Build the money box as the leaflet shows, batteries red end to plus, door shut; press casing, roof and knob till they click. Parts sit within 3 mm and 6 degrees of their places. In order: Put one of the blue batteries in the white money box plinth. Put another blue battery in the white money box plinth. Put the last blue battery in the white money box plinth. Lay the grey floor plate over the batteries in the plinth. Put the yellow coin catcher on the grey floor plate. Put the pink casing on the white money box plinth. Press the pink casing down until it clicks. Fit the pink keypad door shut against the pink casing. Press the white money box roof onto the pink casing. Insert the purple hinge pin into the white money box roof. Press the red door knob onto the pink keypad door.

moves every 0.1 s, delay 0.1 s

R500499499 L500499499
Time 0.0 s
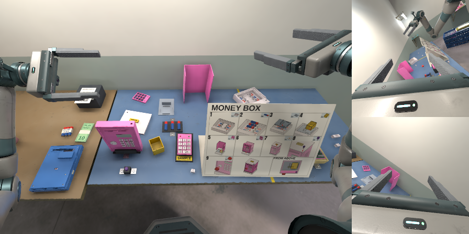C551 R574560369468529590587472540128e628616289 L440574352599508513508543410128e372621277

R500498499 L500497499
R500494499e499495501 L500494499e501494501
R500488499e499489500 L500488499e501488501
R500480498e499482500 L500481498e501481500
R500474498e499476500 L500474498e501476501
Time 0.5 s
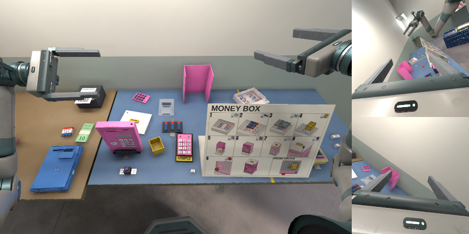C551 R574560369468529590587472540128e628615289 L440574352599508513508543410128e372621277

R500468498e500470503 L500468498e500471502
R500465499e501466505 L500465499e499468504
R500467499e501468504 L500467499e499469503
R500469499e500470502 L500469499e500471502
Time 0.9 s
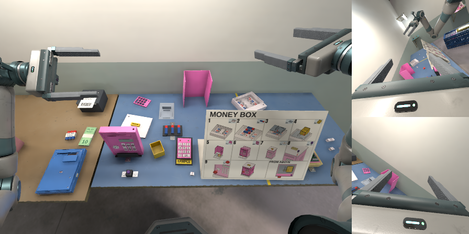C551 R574559369468529590587472540128e628615290 L440573352599508513508543410128e372621277

R500471499e499472500 L500471499e501472502
R500470498e499472500 L500470499e501472501
R500470498e499472500 L500470499e501471501
R500470498e499472500 L500470499e501471501
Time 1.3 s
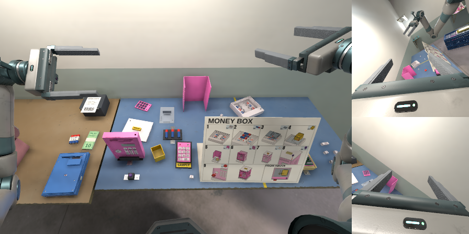C551 R574558369468529590587472540128e629614290 L440573352599508513508543410128e372621277

R500470499e499472501 L500470498e501471501
R500470499e499472501 L500470498e500471501
R500470499e499472501 L500471498e500472501
R500471499e499473501 L499471499e501472501
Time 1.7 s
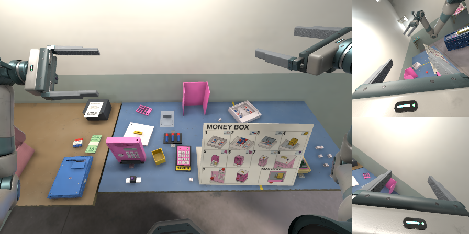C551 R574558369468529590587472540128e629614290 L440573352599508513508543410128e372621277

R500472498e499473500 L499472499e501472501
R500472498e499473500 L500472499e501472501
R499472498e499473500 L500472499e501472501
R500472499e499473500 L500472499e501472501
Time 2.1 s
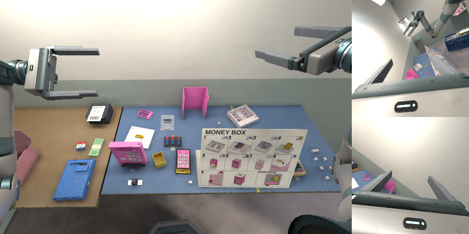C551 R574558369468530590587472540128e629614290 L440573352599508513508543410128e372620277

R500471499e499473501 L500471499e501472501
R500473499e498475499 L500473498e501473501
R500476498e497478497 L500477498e502475499
R500483498e497484496 L500483498e502481499
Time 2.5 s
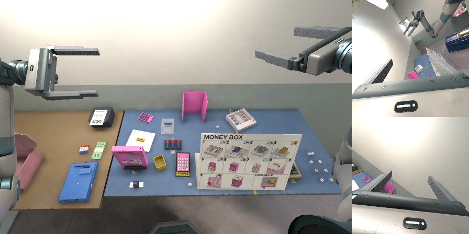C551 R574558369468529590587472540128e629614290 L440573352599508513508543410128e372621277

R500490498e498491497
L500495499
hold
hold
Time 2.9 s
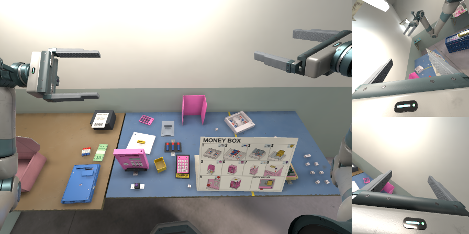C551 R574560369468529590587472540128e628616289 L440575352599508513508543410128e372621277

R500498499
hold
hold
B500498498
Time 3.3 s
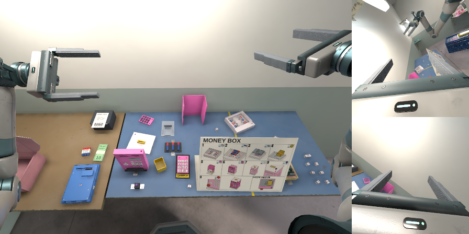C551 R574560369468529590587472540128e628616289 L440574352599508513508543410128e372621276

B501493490
B503485478
B505476465
B506467453
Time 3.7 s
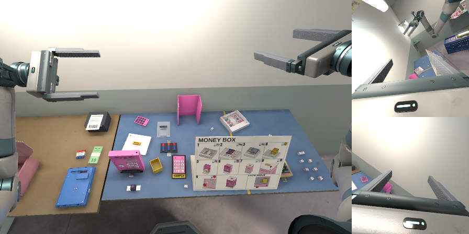C551 R575559369468529590587471540128e628616291 L440575353599508513508543410128e372621275

B506460443
B506454434
B507449427
B507446422
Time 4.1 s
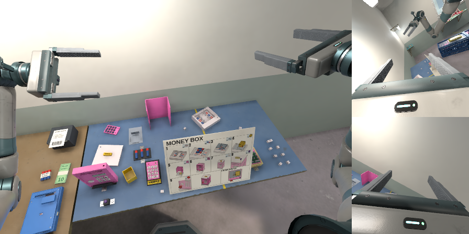C551 R575560369468530590587472540128e624616290 L440574352599508513508543410128e369621272

B507444420
B507444419
B507445420
B507448424
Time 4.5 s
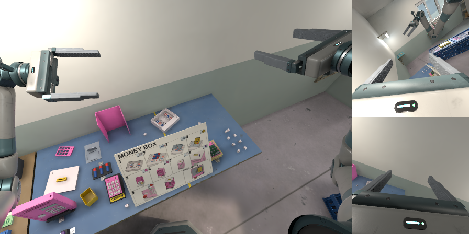C551 R574560369468529590587472540128e624615291 L440574352599508513508543410128e368621271

B507451430
B507457437
B506464447
B504472458
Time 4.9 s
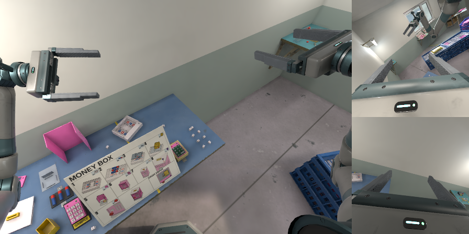C551 R574560369468529590587472540128e624615290 L440574352599508513508543410128e368621273

B503479470
B502488482
hold
hold
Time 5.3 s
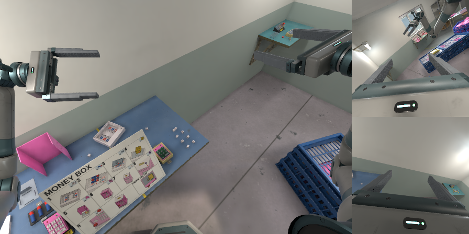C551 R573560369468529590587472540128e627615289 L439574352599508513508543410128e370621276

hold
hold
hold
hold
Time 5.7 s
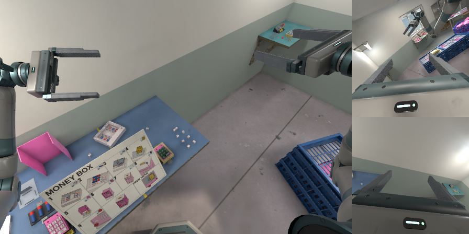C551 R574560369468529590587472540128e629616289 L440574352599508513508543410128e373621277

hold
hold
hold
L494501496499500500500
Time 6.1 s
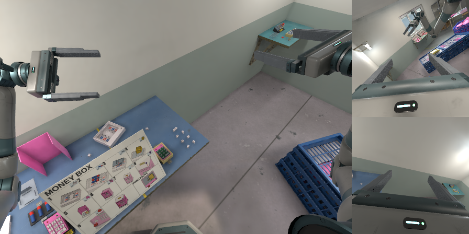C551 R574560369468529590587472540128e628616289 L440574352599508513508543410128e372621277

L488503494497500501500
L478510490490499503500
L469517487482499505500
L461527485471497508500
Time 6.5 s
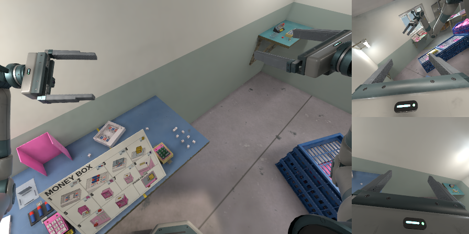C551 R574560369468529590587472540128e628616289 L436576351599511513508538408128e370621274

L457534484462496510500
L456540485455493512500
L457543486452491513495
L458544487452489514500
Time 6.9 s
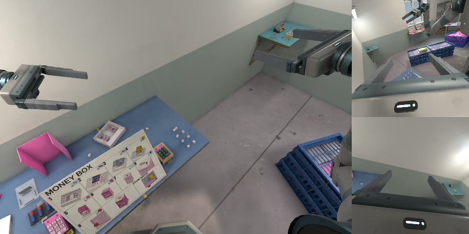C551 R574560369468529590587472540128e629616289 L422588346596526510511497401128e359613266

L458545488453486515495
L458546487454484517500
L459546486455482517494
L459546485456479518500
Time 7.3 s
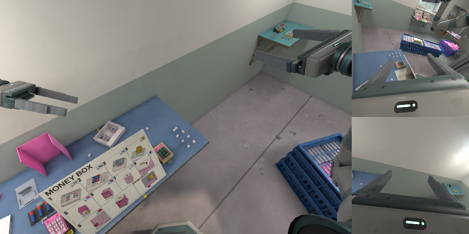C551 R574560369468529590587472540128e629616289 L409603343589546504530450419112e349602260

L460546484457477518495
L461546483459474519500
L462546482461473520495
L463547480462471521500
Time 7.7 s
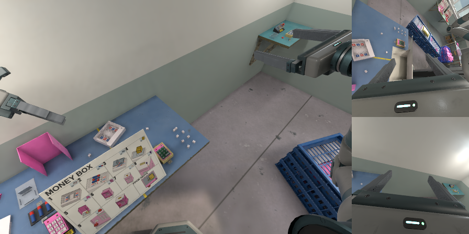C551 R574560369468529590587472540128e629616289 L395618338577564499559429461102e343593255

L464547479464469521494
L466547477466467521500
L466547476468466522495
L468547474470464523500e495494487
